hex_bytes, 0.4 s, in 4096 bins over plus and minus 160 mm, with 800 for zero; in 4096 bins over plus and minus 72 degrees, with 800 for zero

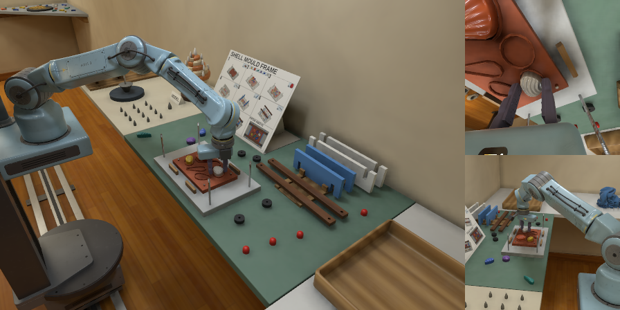R -28 604 852, 0 100 1, 97 0 23, 35. Base. Camera 657, 0 55 84, 100 0 0

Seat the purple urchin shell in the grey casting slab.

8E07E05C57FE7FF7D6822800800800
